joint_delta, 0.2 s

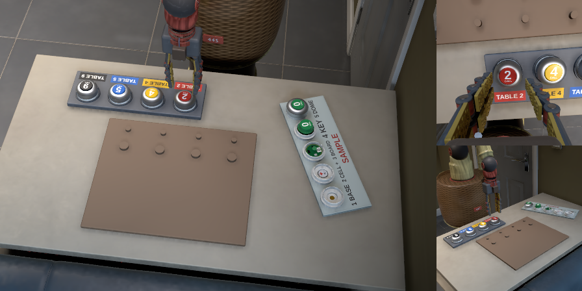R joints 4 3 44 106 0 27 -6, 462 -30 101, 0 0 -100, 3 -100 0, 52. Torso joints 252. Base. Camera 1612 243 1426, -59 -9 -80, -18 98 2

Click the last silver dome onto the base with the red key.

R518459461511498572479517 B500500500
